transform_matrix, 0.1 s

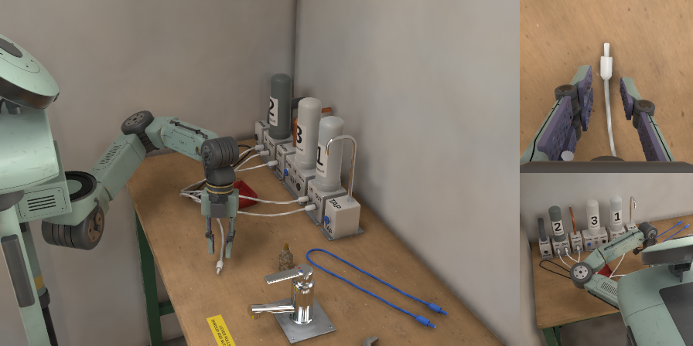R 550 -100 53, -8 -15 -98, -89 46 0, 30. Base. Camera 202 -1207 949, 33 80 -51, 93 -38 1
matrix: -0.449 -0.890 -0.081 0.550 -0.877 0.456 -0.152 -0.100 0.173 0.002 -0.985 0.053; gripper: 0.030
base: 0.000 0.000 0.000

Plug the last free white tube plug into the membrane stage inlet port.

matrix: -0.460 -0.884 -0.083 0.553 -0.871 0.468 -0.152 -0.102 0.173 0.002 -0.985 0.034
